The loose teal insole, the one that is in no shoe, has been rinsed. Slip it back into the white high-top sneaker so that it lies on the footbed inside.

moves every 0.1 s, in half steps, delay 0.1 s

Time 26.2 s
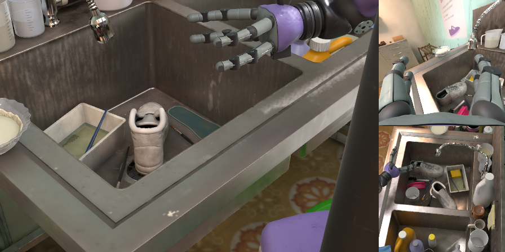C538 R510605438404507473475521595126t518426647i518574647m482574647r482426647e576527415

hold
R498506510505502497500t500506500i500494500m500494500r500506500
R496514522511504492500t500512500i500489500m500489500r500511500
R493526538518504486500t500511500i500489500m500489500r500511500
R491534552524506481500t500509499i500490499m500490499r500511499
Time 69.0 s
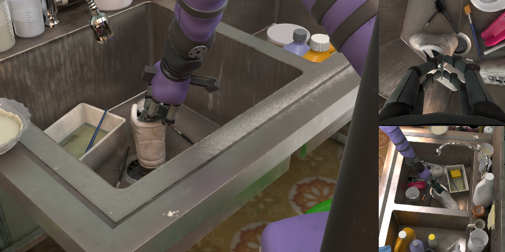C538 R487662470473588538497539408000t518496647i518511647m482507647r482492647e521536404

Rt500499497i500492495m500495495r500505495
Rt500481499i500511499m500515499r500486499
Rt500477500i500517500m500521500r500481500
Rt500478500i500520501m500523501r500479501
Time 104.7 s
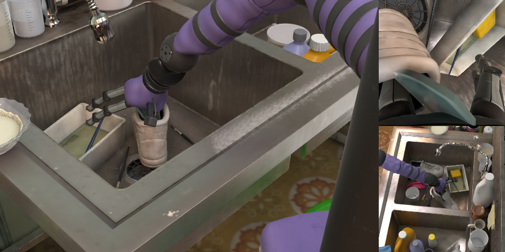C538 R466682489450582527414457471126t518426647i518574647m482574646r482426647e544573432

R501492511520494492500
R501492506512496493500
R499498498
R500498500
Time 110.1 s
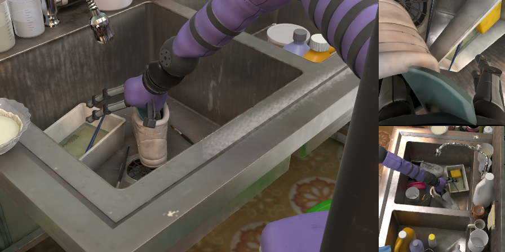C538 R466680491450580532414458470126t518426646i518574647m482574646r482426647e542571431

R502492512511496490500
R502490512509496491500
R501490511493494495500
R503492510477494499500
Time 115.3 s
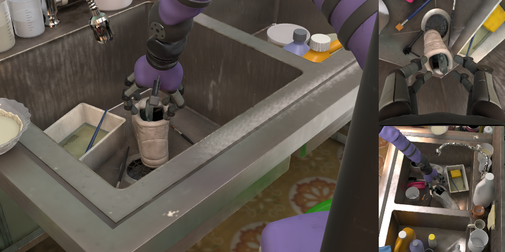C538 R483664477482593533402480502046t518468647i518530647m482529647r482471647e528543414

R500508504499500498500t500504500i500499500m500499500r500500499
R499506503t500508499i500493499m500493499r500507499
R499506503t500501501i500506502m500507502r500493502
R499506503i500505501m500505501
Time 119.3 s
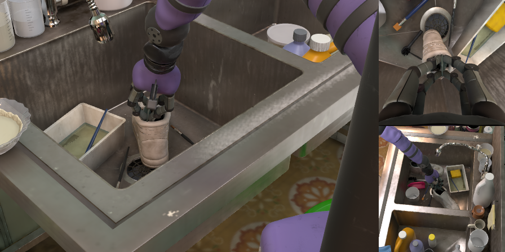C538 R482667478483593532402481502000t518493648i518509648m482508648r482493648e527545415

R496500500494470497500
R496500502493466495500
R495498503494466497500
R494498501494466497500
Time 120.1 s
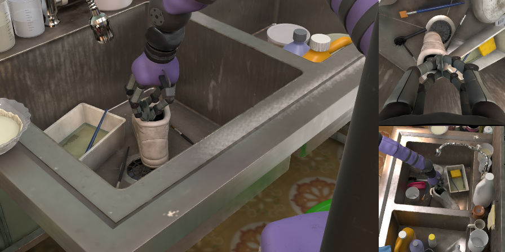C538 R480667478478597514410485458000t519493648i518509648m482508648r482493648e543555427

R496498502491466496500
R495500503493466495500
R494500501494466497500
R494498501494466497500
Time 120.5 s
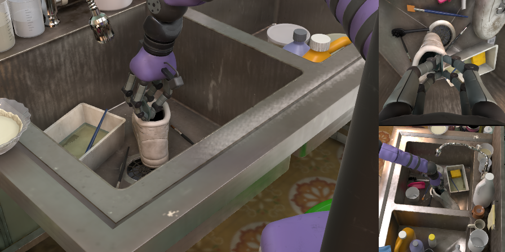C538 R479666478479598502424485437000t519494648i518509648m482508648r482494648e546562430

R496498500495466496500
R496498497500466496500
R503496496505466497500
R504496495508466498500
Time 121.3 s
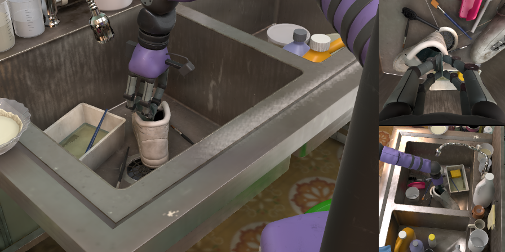C538 R480665477484599497466492406000t519494648i518509648m482508648r482494648e547564431

R506494494509468500500
R506494494509466500500
R507496496508466498500
R506496494508466498500
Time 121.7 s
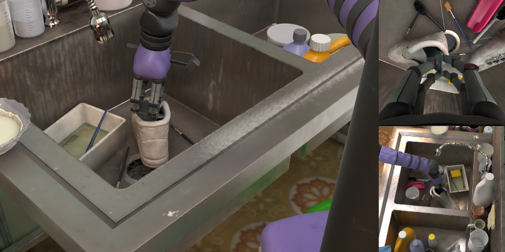C538 R481664476485599500488498401000t519494648i518509648m482508648r482494648e548563431

R506494494509466500500
R506494494509466500500
R504496495506470499500
R504498498504482498500
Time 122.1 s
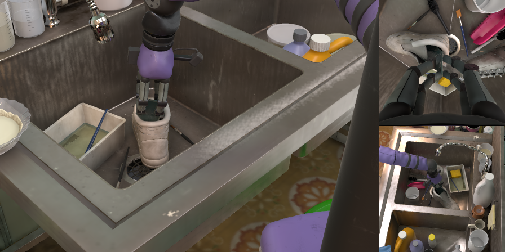C538 R483663475485599503518505402000t520494648i518509648m482508648r482494648e551561431

R502498499502494499500
hold
hold
hold
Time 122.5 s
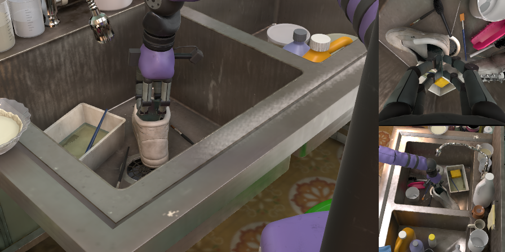C538 R483663475486599503523506403000t520493648i518509648m482507647r482494648e551560431

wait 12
R504502503507486501500
R507504505514472501500
R508504507516468501500
R508504507516468501500
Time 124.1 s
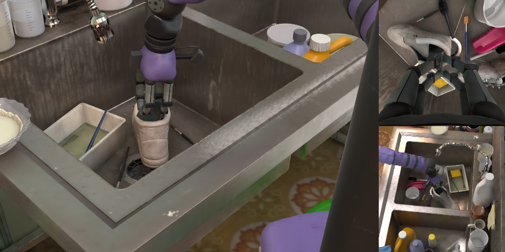C538 R484664476484598508536513407000t520493648i518509648m482507647r482494648e553559431

R507506505516468501500
R508504507516468501500
R508504507516468501500
R508506507516468501500
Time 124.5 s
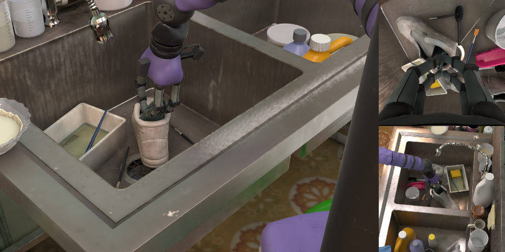C538 R485665478481597516557524421000t520493648i518509648m482507647r482494648e556557431

R508506507516468501500
R508504507518468500500
R508504507518470500500
R506504508513472500500
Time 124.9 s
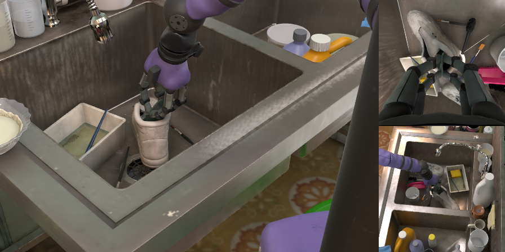C538 R487666479476594523574533442000t520493648i518509648m482507647r482494648e559556431

R500506509501486493500
R491506509488502486500
R484506508480510483500
R484508508475514482500
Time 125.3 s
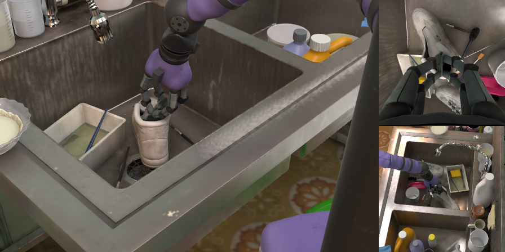C538 R486667481481596519580526446000t520493648i518509648m482507647r482494648e556563433

R482508509474516480500
R483506507476514481500e446570501
R490504503487508489500e469548501
hold
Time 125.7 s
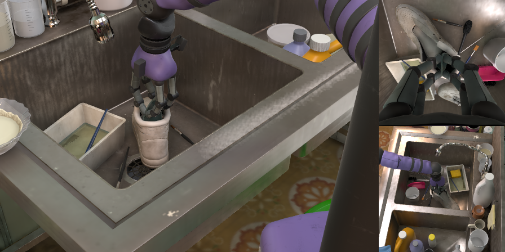C538 R483669482495600502576504435000t520494648i518509648m482507647r482494648e546575433

hold
R502500499500500500500
hold
hold
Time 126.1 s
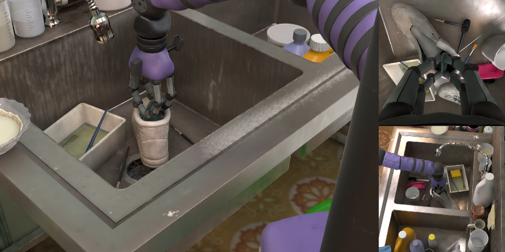C538 R483669482496600501576504435000t520494648i518509648m482507647r482494648e546575433

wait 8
Rt499515492i500479489m500481490r500520489
Rt499500496i500495495m500497495r500503495
Rt499488499i500509499m500511499r500489499
Rt499486499i500512499m500514500r500486499
Rt499486500i500514500m500515501r500485500
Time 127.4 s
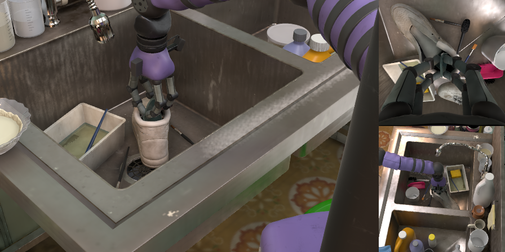C538 R483669482496600501576504435014t519484647i518514646m482515646r482486646e546575433

Rt499494500i500507501m500507501r500492501
Rt500499500i500502500m500502500
R500498500500502500500m500499500
R500496500499508498500r500501500
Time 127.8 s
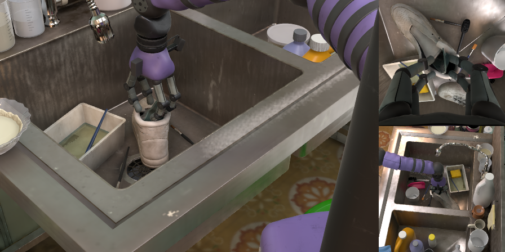C538 R483669482496600501575504434027t518479647i518521646m482522647r482478647e546575433

R499494498499514498500
R498492496497518499500
R501492497497520499500
R501492497499522498500
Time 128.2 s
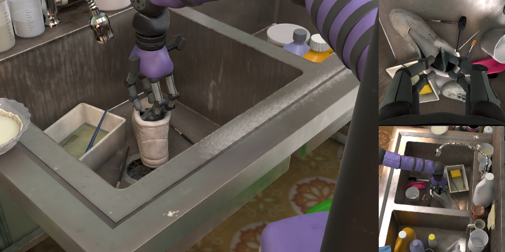C538 R483668482497600500566502425026t519479647i518521646m482521647r482479647e545574433

R500492496499520498500
R499494498499512498500
R500498500
hold
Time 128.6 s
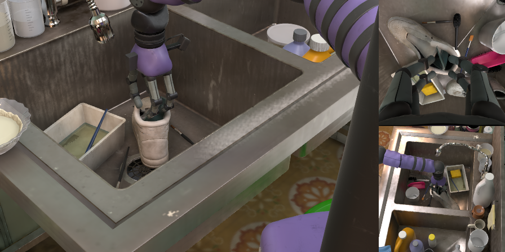C538 R483667482498600500559501419026t519479647i518521646m482521647r482479647e544573432

hold
Rt500498500i500502500m500501500r500499500
Rt500493500i500507500m500507500r500493500
Rt500487500i500513500m500513500r500488500
Rt500484500i500516500m500517500r500483500
Rt500483500i500518500m500518500r500482500
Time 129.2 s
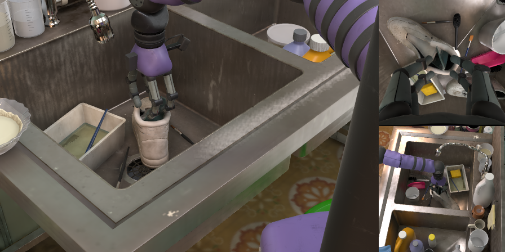C538 R483667482498600500559501419044t519470647i518529646m482529647r482471647e544573432

Rt500482500i500519500m500519500r500481500
Rt500482500i500519500m500519500r500481500
Rt500482500i500519500m500519500r500481500
Rt500485500i500519500m500519499r500481499
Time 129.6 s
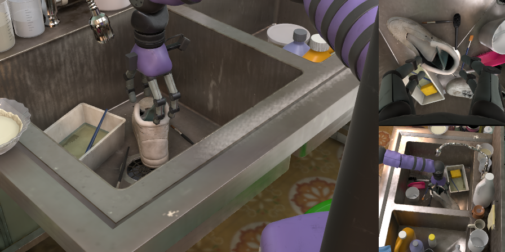C538 R483667482498600500559501419089t519447647i518552647m482552647r482448647e544573432

Rt500483499i500518499m500518499r500481499
Rt500490500i500513499m500513499
Rt500493500
Rt500496500i500503500r500498500
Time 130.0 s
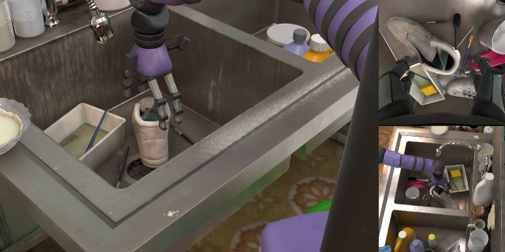C538 R483667482498600500559501419126t519429647i518572646m482573646r482427646e544573432

hold
hold
R502498495496514500500
R506496490490528498500
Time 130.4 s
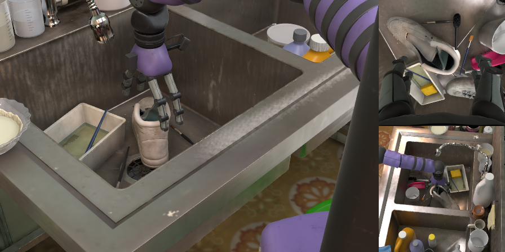C538 R483667481498600499557500418126t519425646i518574646m482574646r482426646e544574432

R508496489487532498500
R506496490489532497500
R506496490490532498500
R506494490490532498500
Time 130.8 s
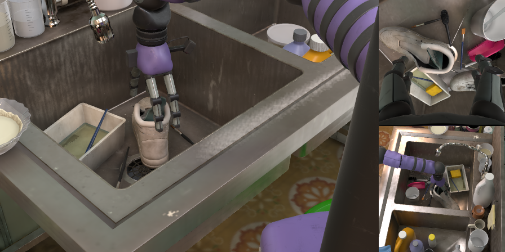C538 R485666479499600491536492407126t519425646i518574646m482574646r482426646e544574432

R509494491487532498500
R508496489487530498500
R508496489489532497500
R508496489490530498500
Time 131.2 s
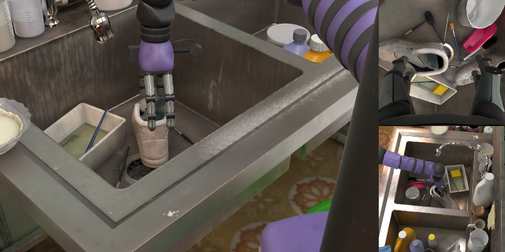C538 R486665477498599483512484402126t519425646i518574646m482574646r482426646e544575433

R505498484492524502500
R502502478495518503500
R500502478497516504500
R500502478496516505500
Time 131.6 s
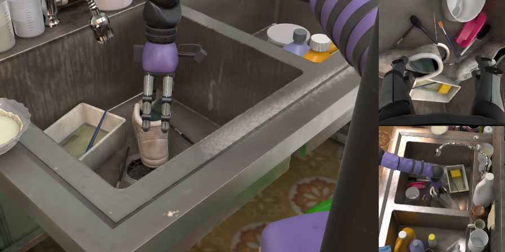C538 R487665472493598479494479402126t519425646i518574646m482574646r482426646e548572433

R501502477493516504500e525496505
R501502477493514504500
R500500478490514503500
R499500480488514502500
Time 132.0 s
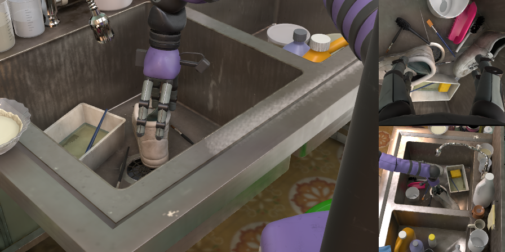C538 R487665467488596475483474405126t519425646i518574646m482574646r482426646e553571434

R500510491
R501520502
R498524505497500499500
R498524505496500500500
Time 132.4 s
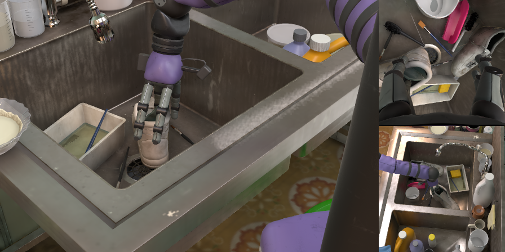C538 R487668466486595471479469407126t519425646i518574646m482574646r482426646e552575435

R499524503496500500500
R501522502496500500500
R501514502497500499500
hold
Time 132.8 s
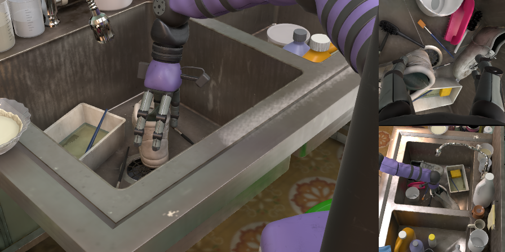C538 R487673466486594468479465409126t519425646i518574646m482574646r482426646e550580435

hold
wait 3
R498498501
hold
hold
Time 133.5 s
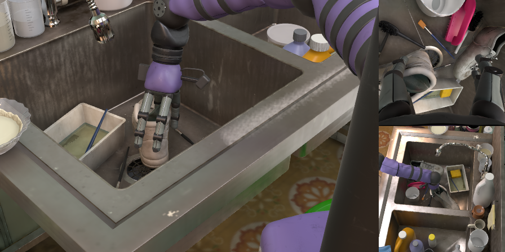C538 R486673467487594468479466409126t519425646i518574646m482574646r482426646e550580435

hold
R500508500501500497500
R500514504
R499508507
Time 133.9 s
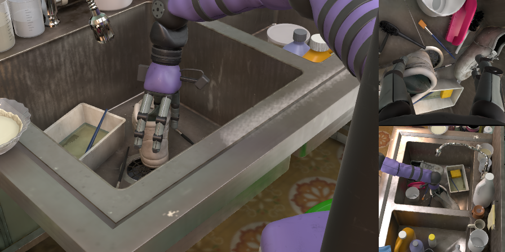C538 R486675467488594468478466408126t519425646i518574646m482574646r482426646e549582435

R499496512
R498480517504498500500
R497468524509498500500
R497466529509500500500r500496498
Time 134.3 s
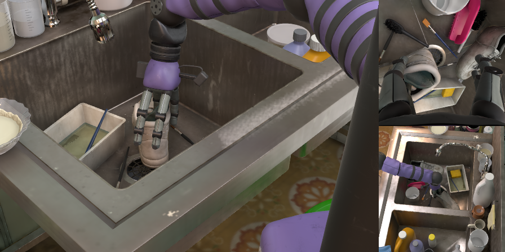C538 R486671471488595471479469407126t519425646i518574646m482574646r482429648e548580434

R495470530507502501500
R487470532505512504500r500497498
R482470530501522506500r500498499
R481480524497528504500r500499500
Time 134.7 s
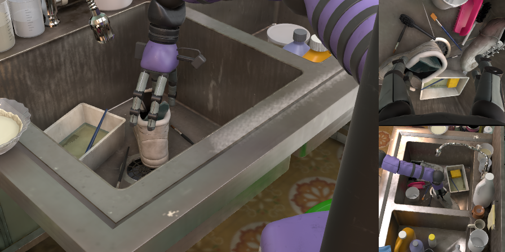C538 R483665478483596476471472409126t519425646i518574646m482574646r482426646e546579434

R482490517497532504500r500500501
R484496513497532504500r500501501
R484496513496532505500
R481496512496534505500
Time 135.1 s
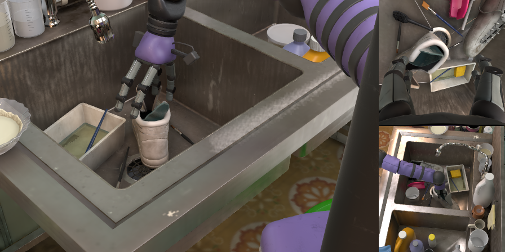C538 R479663481475594478451468419126t519425646i518574646m482574646r482426647e545580434

R484496513496534505500
R486496512496532505500
R484496513496532505500
R481494512496532505500
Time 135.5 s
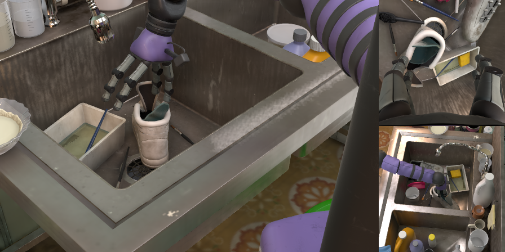C538 R475663484467593482433464436126t519425646i518574646m482574646r482426647e546580434

R481494512497532504500
R483496511497532504500
R484496513496532505500
R482496514496534505500
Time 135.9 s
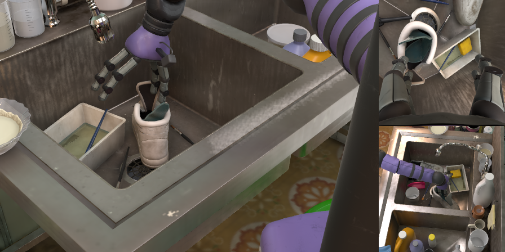C538 R471662487461591488420460456126t519425646i518574646m482574646r482426647e546578434

R481496512496534505500
R483496511496532505500
R485498510497530504500
R489514508501518502500
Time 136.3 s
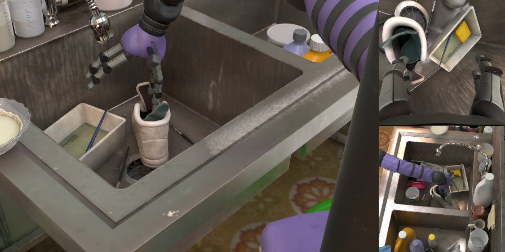C538 R467661490456590496413456478126t519425646i518574646m482574646r482426647e546576433

R494534506505506502500
R498546505508500503500
R499544503510498502500
R499528503507500501500
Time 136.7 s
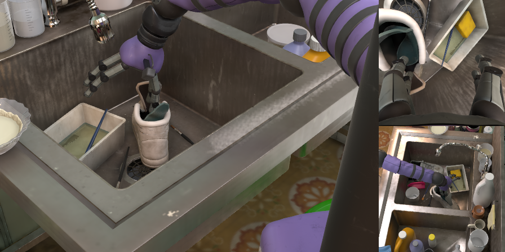C538 R466670491455589502413456478126t519425646i518574646m482574646r482426647e545580434

R498508501504500500500
hold
hold
hold
R502500483493490508500
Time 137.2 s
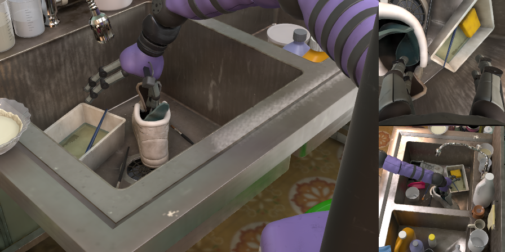C538 R466671492455589503413457477126t519425646i518574646m482574646r482426647e545580434

R505502466487480514500
R508508460484476513500
R504514460483478511500e522544507
R500524478485496510500
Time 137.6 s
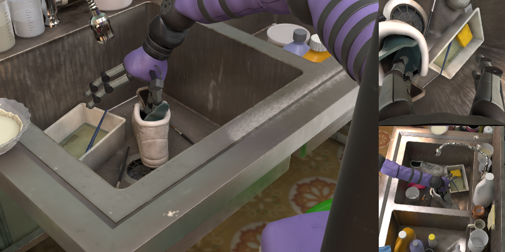C538 R467672484448585488421447470126t519425646i518574646m482574646r482426647e551587435

R498532496488514507500
R497532504488520504500
R498532505490520503500
R498532505492520502500
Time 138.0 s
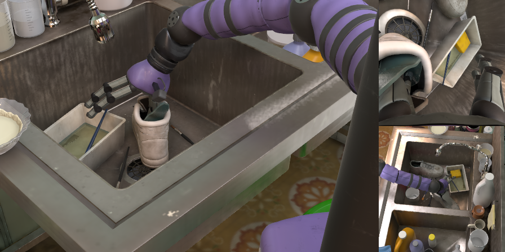C538 R466679483443581485421441482126t519425646i518574646m482574646r482426647e552594435

R498528505495516498500
R497518511503506494500
R494512514512496489500
R494510514516490492500
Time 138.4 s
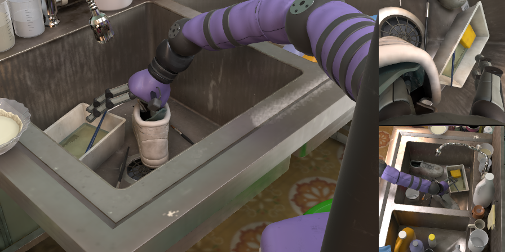C538 R466684485445583490418444490126t519425646i518574646m482574646r482427647e548595434

R497508515517488493500r500498499
R498506517514488493500
R498506517512490493500t499500500r500497499
R499504512507494496500
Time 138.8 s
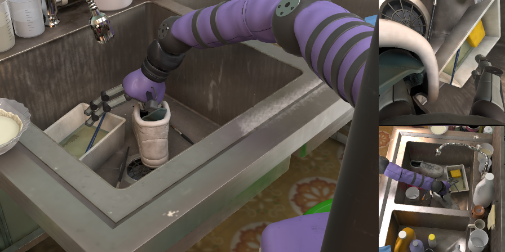C538 R465685488451587495416451478126t519426647i518574646m482574646r482426646e544596433

hold
hold
R500502500501498502500
Rr500501500
